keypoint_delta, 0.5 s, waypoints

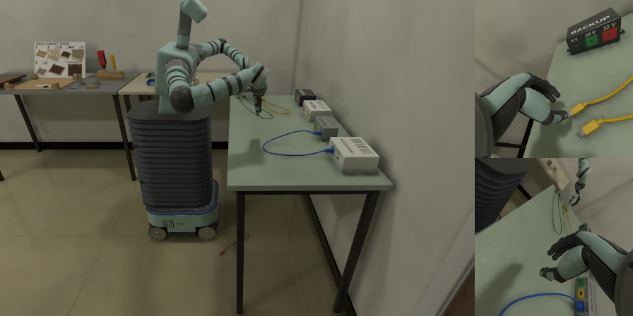R 91 402 1109, 10 99 -1, 13 0 99, 26, tips 13 20 105, 20 59 105, 6 59 105. L 157 485 1723, 15 97 -21, -82 0 -58, 26, tips 13 -20 105, 20 -59 105, 5 -58 105. Base. Camera 1343, 0 50 87, 100 0 0

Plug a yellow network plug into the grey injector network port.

R500500500499500495500500504t500500500i500500500m500500500 L503510494504501503496501498t500499500i500501500m500501500 B500500500
